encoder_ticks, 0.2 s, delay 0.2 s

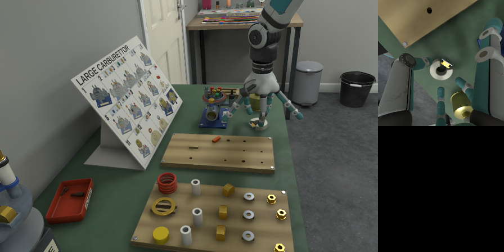R joints 22 32 114 1 33 44, 503 -175 39, 0 1 -100, 40 -92 -1, 68, tips 0 -42 146, 110 -35 132, 25 34 147, -25 34 147, -113 -37 129. Torso joints 704. Base. Camera 298 615 492, 44 -74 -51, -88 -47 -7
2297,2416,3349,2056,2428,2552,68,0,-42,146,110,-35,132,25,34,147,-25,34,147,-113,-37,129,704,0,0,2048

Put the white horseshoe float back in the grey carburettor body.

2295,2444,3345,2056,2405,2548,68,0,-42,146,113,-37,128,25,34,147,-25,34,147,-113,-37,129,704,0,0,2048
